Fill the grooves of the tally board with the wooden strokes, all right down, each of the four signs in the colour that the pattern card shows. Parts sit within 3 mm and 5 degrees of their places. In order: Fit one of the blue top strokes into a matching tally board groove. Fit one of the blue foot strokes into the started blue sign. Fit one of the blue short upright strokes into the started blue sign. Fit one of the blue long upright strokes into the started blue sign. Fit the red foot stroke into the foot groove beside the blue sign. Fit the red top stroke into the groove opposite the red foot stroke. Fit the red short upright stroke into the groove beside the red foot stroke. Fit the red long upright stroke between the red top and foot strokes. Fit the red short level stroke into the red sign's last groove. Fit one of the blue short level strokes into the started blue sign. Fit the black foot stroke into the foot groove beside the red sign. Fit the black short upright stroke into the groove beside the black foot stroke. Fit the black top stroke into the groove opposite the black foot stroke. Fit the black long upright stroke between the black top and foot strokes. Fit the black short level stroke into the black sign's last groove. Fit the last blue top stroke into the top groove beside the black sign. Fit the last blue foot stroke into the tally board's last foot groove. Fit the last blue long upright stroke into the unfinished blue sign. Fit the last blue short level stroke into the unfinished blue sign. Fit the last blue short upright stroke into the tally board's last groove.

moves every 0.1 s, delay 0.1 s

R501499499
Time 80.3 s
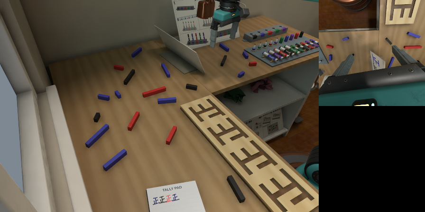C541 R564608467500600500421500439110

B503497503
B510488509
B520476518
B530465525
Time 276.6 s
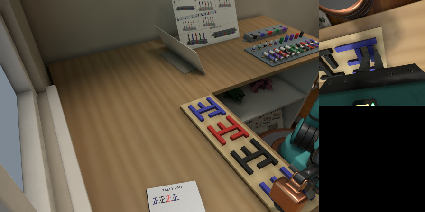C541 R596656327500600500544500410013

hold
hold
R501500500500500500517
hold
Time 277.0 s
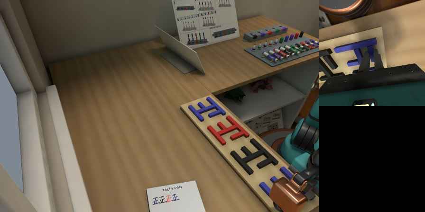C541 R596656327500600500544500410028

hold
hold
R502493501
R502483502
R505468505
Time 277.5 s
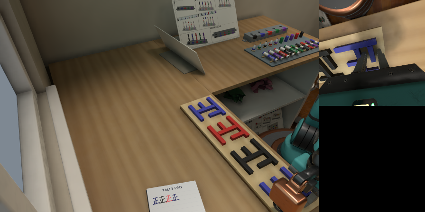C541 R596656327500600500544500410030

R509454511
R514445518
R519441525
R521444527
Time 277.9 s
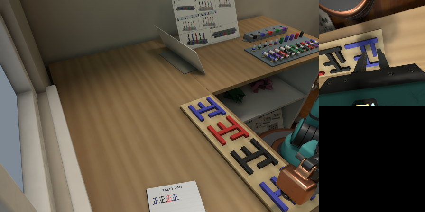C541 R599641331500600500544500410030

R521450526
R517459521
R513470516
R509481510
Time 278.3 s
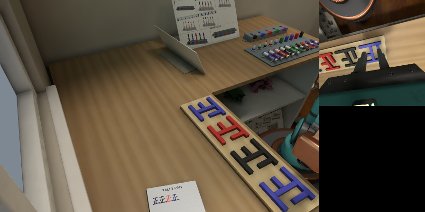C541 R605625339500600499544500410030

R505490505
hold
hold
hold
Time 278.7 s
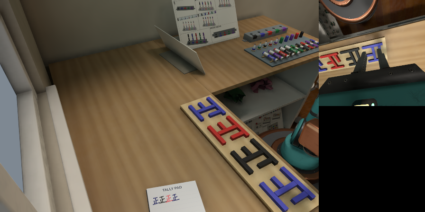C541 R607622341500600500544500410030

hold
hold
hold
hold
